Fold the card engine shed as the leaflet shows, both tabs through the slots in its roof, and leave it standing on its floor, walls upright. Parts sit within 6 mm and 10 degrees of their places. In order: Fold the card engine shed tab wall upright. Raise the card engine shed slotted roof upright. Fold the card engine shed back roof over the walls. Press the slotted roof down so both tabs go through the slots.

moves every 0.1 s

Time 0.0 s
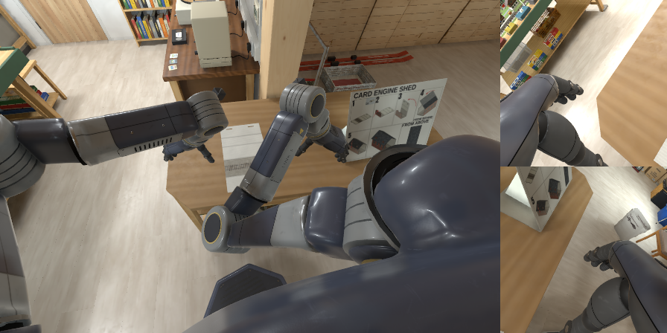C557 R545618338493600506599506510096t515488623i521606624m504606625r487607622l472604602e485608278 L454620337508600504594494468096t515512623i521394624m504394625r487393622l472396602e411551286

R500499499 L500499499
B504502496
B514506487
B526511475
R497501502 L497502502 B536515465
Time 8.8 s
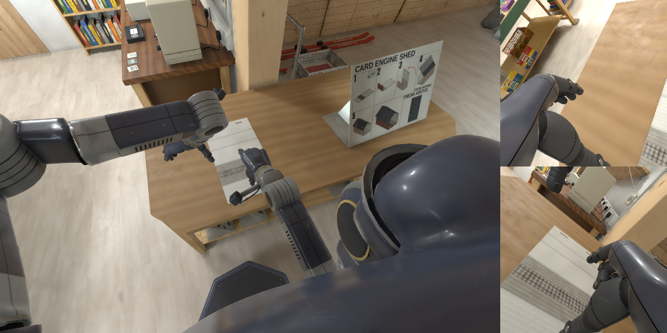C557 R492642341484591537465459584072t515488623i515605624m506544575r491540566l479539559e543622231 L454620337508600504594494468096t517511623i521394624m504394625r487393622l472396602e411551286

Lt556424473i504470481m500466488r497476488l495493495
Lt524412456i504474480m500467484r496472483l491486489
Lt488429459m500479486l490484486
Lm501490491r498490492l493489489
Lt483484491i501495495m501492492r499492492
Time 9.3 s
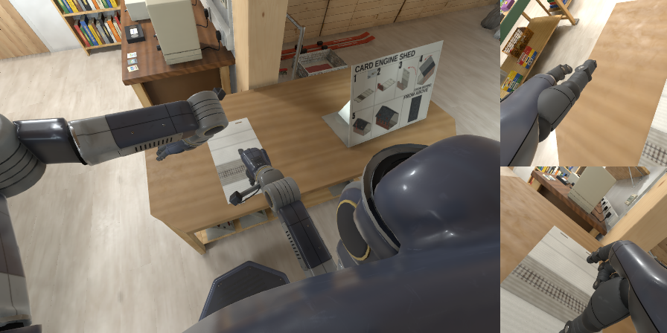C557 R492642341484591537465459584072t515488623i515605624m506544575r491540566l479539559e543622231 L454620337508600504595494468034t568406580i526360601m504353608r483362605l462381591e411551286

Lt492495497l499500499
Lm500497497l500499498
Lt498499500i500499498l499497496
L501501498498502499500i500499498r500499499l499496496
L502502497497504499500
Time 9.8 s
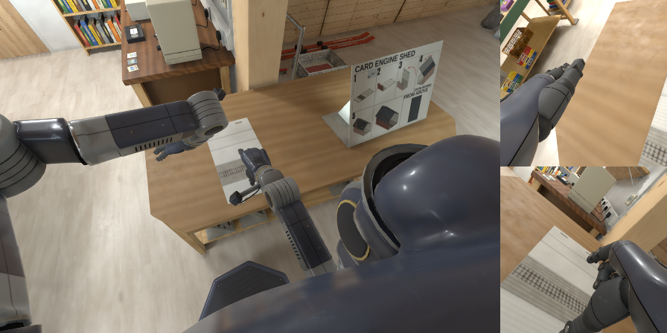C557 R492642341484591537465459584072t515488623i515605624m506544575r491540566l479539559e543622231 L454621337509600503594493467030t556396575i527357598m505347602r483356598l461381590e411551286

L503504497496506498500i500499498l500497497e497508499
L505505497494507497500t500500499l500500499e497510499
L506506496493509497500l500500499e497511499
L507506495492511496500l500499498e496512498
L508507495491513495500e496511498
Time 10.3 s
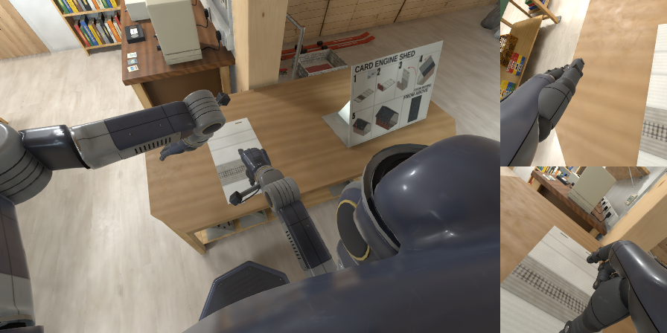C557 R492642341484591537465459584072t515488623i515605624m506544575r491540566l479539559e543622231 L457624335513598489587483454029t555396574i526359600m505347602r483355597l460379586e409556285

L508508495491515494500e495513497
L508508495491517493500e494516496
L508507494491518493500e494518495
L508508494491520492500e495519495
L507507495492521491500e496520495
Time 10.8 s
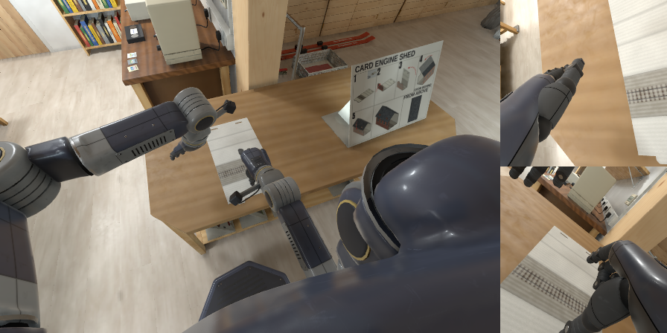C557 R492642341484591537465459584072t515488623i515605624m506544575r491540566l479539559e543622231 L461628332518592466565463433029t555396574i526359600m505347602r483355597l461378585e407565283

L507507495493523490500e494520493
L506506496494524489500e495522492
L504506496495524489500e495522491
L503506497497525488500e496524490
L501506498499525488500e496524489
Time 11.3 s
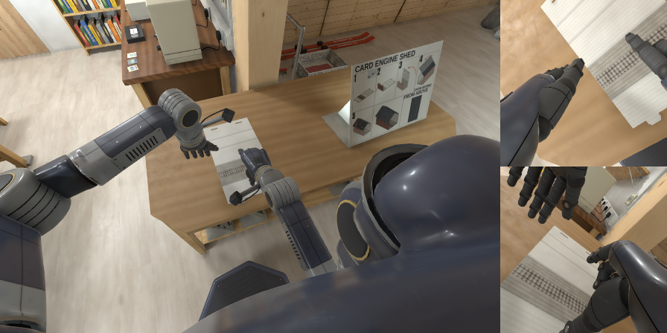C557 R492642341484591537465459584072t515488623i515605624m506544575r491540566l479539559e543622231 L464631329517584448520446418029t555396574i526359600m505347602r483355597l461378585e404577279

L500506499501525487500e497523489
L498506500503525487500e498523488
L496506502506524488500e499523487
L495507502508523488500e499522487
L493508503509522488500e500522486
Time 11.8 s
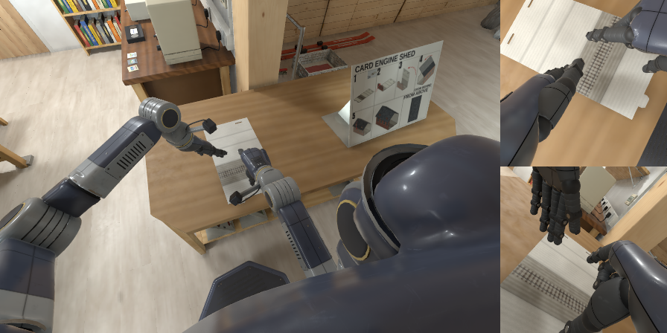C557 R492642341484591537465459584072t515488623i515605624m506544575r491540566l479539559e543622231 L463635330512584447473451417029t555396574i526359600m505347602r483355597l461378585e403589272

L492509504510521489500e502522486
L491510504512520490500e502521486
L490510504513518490500e502520485
L489510505514517491500e503518485
L488511504515515493500e504517486
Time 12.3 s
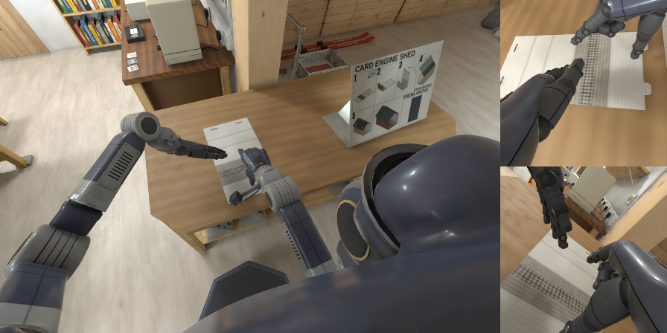C557 R492642341484591537465459584072t515488623i515605624m506544575r491540566l479539559e543622231 L458640333513591462436478427029t555396574i526359600m505347602r483355597l461378585e404600264

L488511504515513494500e504516486
L487511504514512495500e504515488
L488511504514510496500e505513489
L489511504514509497500e505512489
L489510503513508497500e505511490
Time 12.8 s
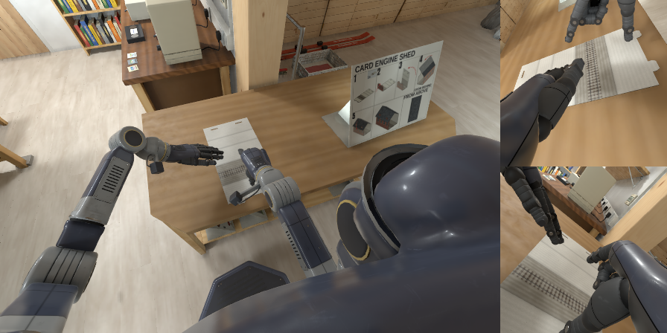C557 R492642341484591537465459584072t515488623i515605624m506544575r491540566l479539559e543622231 L451648338516598487418506443029t555396574i526359600m505347602r483355597l461378585e407609257

L490509502512506498500e504510491
L491508502511505499500e504508491
L492507502510505499500e504506493
L493507501508504500500e503505494
L494506500506502500500e503505495
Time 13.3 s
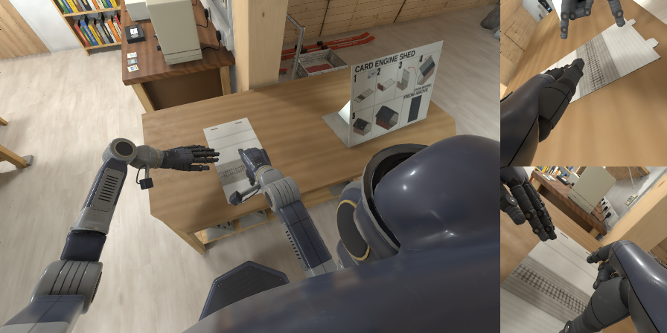C557 R492642341484591537465459584072t515488623i515605624m506544575r491540566l479539559e543622231 L446652340518598504413518453029t555396574i526359600m505347602r483355597l461378585e409613252

L495504500505501500500
L497502500503501500500
L499501499502501500500
hold
L501499499
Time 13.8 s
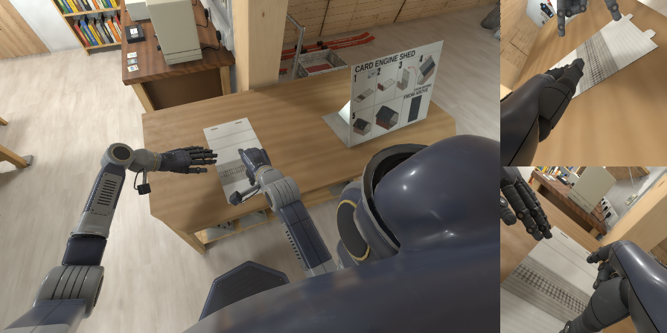C557 R492642341484591537465459584072t515488623i515605624m506544575r491540566l479539559e543622231 L444654340519598510413521456029t555396574i526359600m505347602r483355597l461378585e409614251

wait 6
L501499499
R500500498t500504501i500491502
R499502495498499499500t500512501i500483499 L502502499
R497504491496499498500i500484497 L503506500
R495505487494498497500t500511499i500488489 L505509501
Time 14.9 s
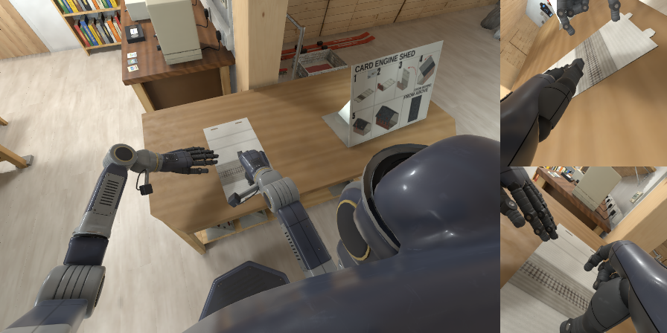C557 R491644338486593533463464586051t515499624i515587622m506544575r491540566l479539559e543622231 L445655340519598510413521456029t555396574i526359600m505347602r483355597l461378585e410615251

R495506484493498496500t500510494i501489484 L506510501500501500500
R494506483492498496500t500513487i500494491 L505512501
R494507482492498496500t501512484i501497493 L505512501
R494508482492498497500t500507493i500499499 L505511500
R494508482492497497500t500507501i502490496m500500498r499501498l500500499 L504510500
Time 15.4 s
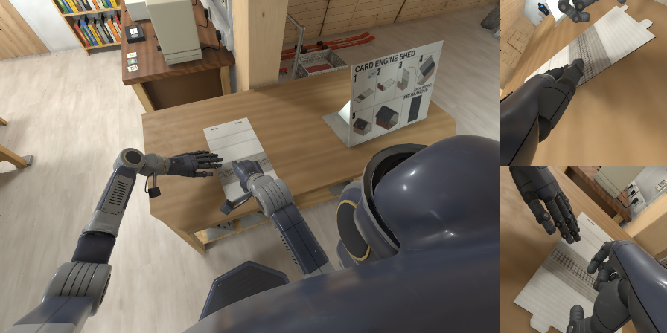C557 R488648328491598519457479588030t516516610i516578608m506544574r491540566l479539559e543622231 L448662341519598509412521457029t555396574i526359600m505347602r483355597l461378585e412615252

R495508483492498497500t500500499i499500500m500499500r499500500l500499500 L503509500
R496508486494498497500t500505496i500495498m500500499r500500499l500500499 L502509500
R497508489496499497500t500499495i499504500m500500501r500500501l500500501 L501509500
R498508491497499498500 L501508499
R500508493t500497499r500500501 L501510499
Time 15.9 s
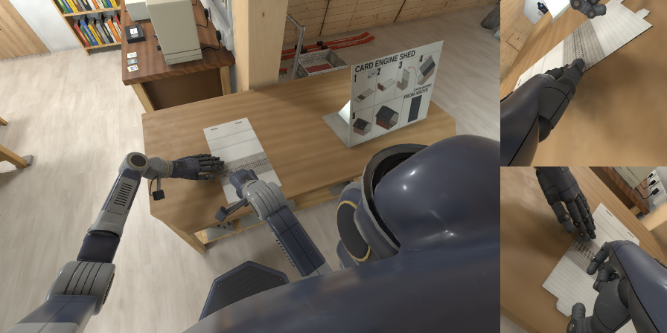C557 R486653322496599509454490588027t516518607i516576607m506544574r490540565l478539560e544622231 L448667341519598509412521457029t555396574i526358600m505347602r483355597l461378585e413615252

R502508496 L501512499
R502508497 L500513499
R501507497 L500516499
R501507498 L501518499
R501507499 L501518498i500504504
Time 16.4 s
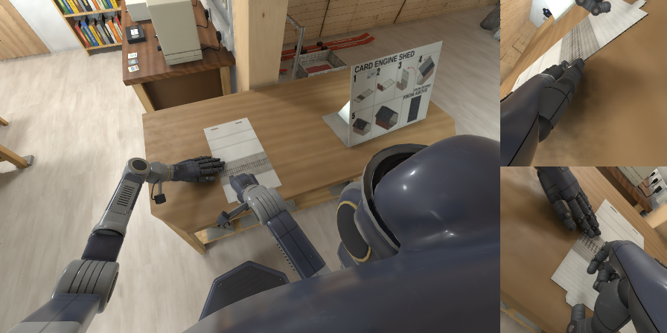C557 R487657321496599510454490588029t516517607i516577607m506544574r490540566l478539560e545621230 L448672343523597512413526457034t555396574i527353593m505342596r483352593l461378585e415616254

R501506500 L501516498i500504504m499506507r499504504
R502504500 Li500505505
R501503500 Li500506505m498507508
L501512498495500507500m498509510r499506507
L501512498i500506505m498510512r499507509
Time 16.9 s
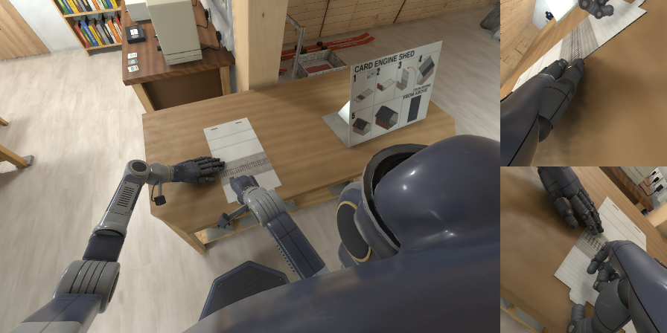C557 R487659321496599510454490588029t516517607i516577607m506544574r490540566l478539560e545620229 L449672343524596513414528458034t555396574i527353591m505342595r483352592l461378585e415616254

Li500505505m498511513
Li500506506m498511513
R501503501 Li500506507m498512514
R501506501 L501513498i500507507m498513515r499508510
R501507501499500501500 L501514498i500507508m498513515r499509510
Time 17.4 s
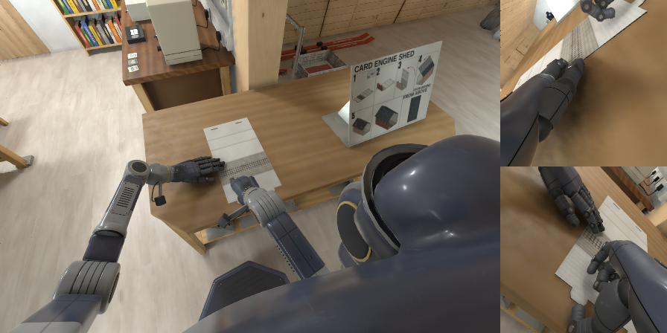C557 R487660321495599509454490588029t516517607i516577607m506544574r490540566l478539560e545620229 L449672343524596514414528458033t555396574i527354592m505342596r482352594l461378585e415616254

R501506502 Li500507509m498512514r499510511
R500504505 L501515496i500507509m498513515
R499503508 L502515494i500507509m498514515r499510511
R498502510 L502515493m498516516r500509510
R498501509 L502515492i501508509m499516516
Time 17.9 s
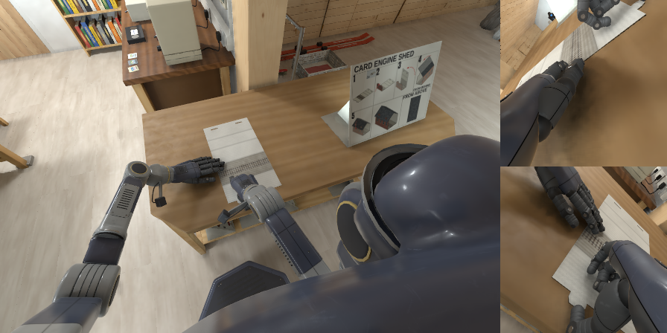C557 R486661323495600508454490588031t516515607i516577607m506544574r490540566l478539560e544622232 L449672343525596515414529457032t555396574i525355594m502344598r480354596l461378585e415617253

R498499507 L502516492i502508509
R498497507t499503499 Li503508509m502517516r503509509
R498493507 Li504508510m502517517
R498490507t499505498 Li505509510m503518517r504509510
R497486508 Li505509510r505510510
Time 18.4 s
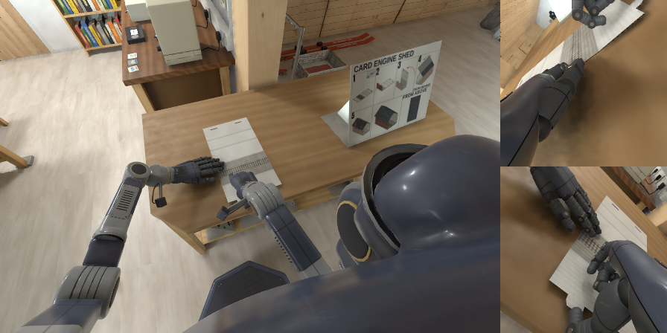C557 R486658324495600508454491588033t517513609i516577607m506544574r490540566l478539560e543623234 L449672342525596515415529456031t555396574i524356596m502345599r480355597l461378585e415618252

R496482509t498507497 Li506509509m504518517
R496480512t498508496 Li506509509m504518517r505510510
R495480515 Lm504518517r506510509
R493481519t498508495 Li506509509m504519517
R493484520t499508495 Lr506509509
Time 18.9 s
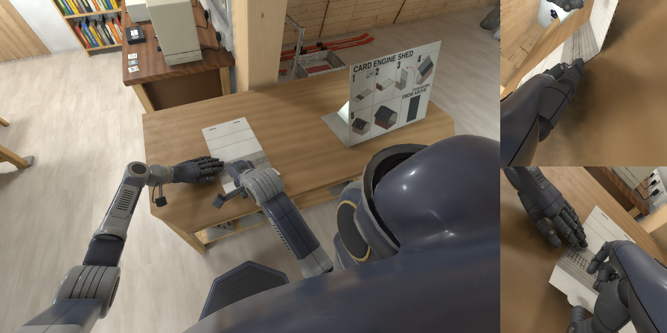C557 R484647329495600508454490588029t516516607i516577607m506544574r490540566l478539560e542627243 L449671343525596515415529455030t555396574i525357597m502346601r481356598l461378585e415618253

R495493516 Lm505519517
R496502510t499505497 Li507509508r506508509
Lm505519518r506509509
Rt500500499
Rt500498500 Lr505509509
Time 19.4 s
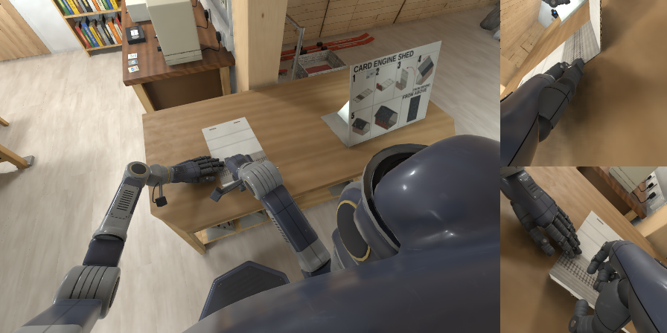C557 R483644331495599509454490588023t515522604i516577607m506544574r490540566l478539560e541628248 L449671343525596515416529455030t555396574i527357597m504346601r483356598l461378585e415618252

R498507506t500496501 Li506509509m504519517r505508508
R497503510501499500500t501495501 Lm504520517
R495498515502498501500t501496501
R493496521503498501500t501497501 Li505508508m504519517r504508508
R491496526503499502500 Lm504520517
